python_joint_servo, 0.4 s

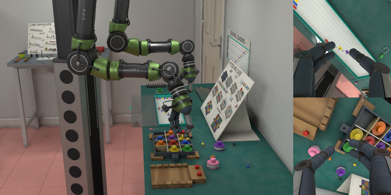R joints -5 -17 106 -31 -63 -126, 400 -243 119, -1 1 -100, -75 66 1, 28, tips 0 -23 145, 12 22 146, -12 22 146. L joints 16 -17 106 19 -82 130, 314 279 109, -36 10 -93, 76 -55 -36, 28, tips 0 23 145, 12 -22 147, -12 -22 147. Torso joints 814. Base. Camera 611 -1600 721, -23 92 -32, 97 24 -3
right.servo_j([-0.083, -0.297, 1.853, -0.535, -1.103, -2.196])
right.gripper.move(0.028)
right.move_thumb(0.000, -0.023, 0.145)
right.move_index(0.012, 0.022, 0.146)
right.move_middle(-0.012, 0.022, 0.146)
left.servo_j([0.280, -0.292, 1.845, 0.333, -1.427, 2.277])
left.gripper.move(0.028)
left.move_thumb(0.000, 0.023, 0.145)
left.move_index(0.012, -0.022, 0.147)
left.move_middle(-0.012, -0.022, 0.147)
torso.move(0.814)
base.move(0.000, 0.000, 0.000)

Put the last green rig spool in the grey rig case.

right.servo_j([-0.049, -0.266, 1.832, -0.540, -1.098, -2.215])
left.servo_j([0.907, -0.312, 1.815, 0.436, -1.447, 1.801])
